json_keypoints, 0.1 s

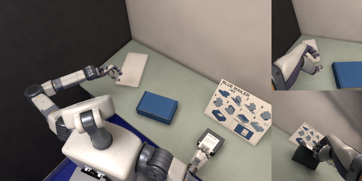R 356 -383 82, 78 -27 -56, 53 -19 83, 0, tips 15 37 124, 24 52 126, 6 53 125, -10 40 60, -21 40 54. L 565 249 273, 13 -56 -82, -97 -23 0, 35, tips 16 -22 125, 24 -71 125, 6 -72 126, -10 -40 66, -21 -39 60. Base. Camera -152 -334 1352, 49 32 -81, 40 -91 -12
{"right": {"points": [261.9, -350.1, 150.1, 350.2, -381.0, 74.2, 360.8, -384.8, 90.7], "thumb": [15.1, 37.5, 124.0], "index": [23.6, 51.6, 125.7], "middle": [6.1, 52.9, 125.4], "ring": [-9.6, 40.0, 59.9], "little": [-20.9, 39.5, 54.1]}, "left": {"points": [549.3, 316.1, 371.0, 538.9, 242.2, 273.2, 592.0, 254.9, 273.1], "thumb": [15.6, -22.0, 124.5], "index": [23.7, -71.5, 125.0], "middle": [6.1, -71.6, 125.7], "ring": [-9.7, -39.9, 66.3], "little": [-21.2, -38.6, 59.6]}, "base": [0.0, 0.0, 0.000]}

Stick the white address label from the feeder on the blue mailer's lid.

{"right": {"points": [262.3, -350.5, 148.9, 350.0, -381.3, 72.4, 360.8, -385.1, 88.8], "thumb": [16.2, 48.1, 120.7], "index": [21.8, 44.6, 123.0], "middle": [5.6, 46.1, 121.8], "ring": [-9.7, 40.1, 58.6], "little": [-20.6, 39.7, 52.9]}, "left": {"points": [549.6, 315.8, 371.3, 539.3, 242.0, 273.4, 592.1, 254.6, 273.4], "thumb": [15.5, -22.0, 124.5], "little": [-21.0, -38.6, 59.8]}, "base": [0.0, -0.1, 0.000]}
